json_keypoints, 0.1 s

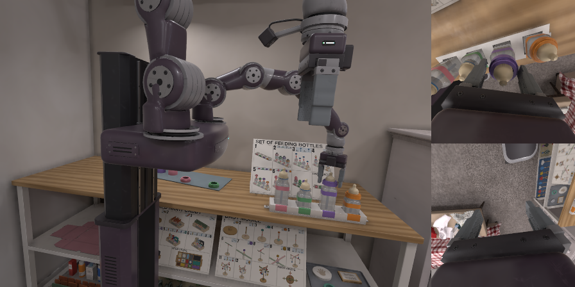R 331 -247 440, 0 0 -100, 0 100 0, 94. L 560 337 150, 0 0 -100, 89 -46 0, 68. Base. Camera 239 -675 455, -17 97 -17, 98 18 5
{"right": {"points": [331.3, -247.2, 560.0, 331.1, -304.2, 440.1, 331.1, -190.2, 440.0]}, "left": {"points": [560.5, 336.6, 270.3, 599.3, 317.0, 150.2, 521.2, 356.9, 150.4]}, "base": [0.0, 0.0, 0.000]}

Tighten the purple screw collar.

{"left": {"points": [560.6, 336.8, 270.2, 603.9, 335.7, 150.0, 516.2, 338.2, 150.4]}}
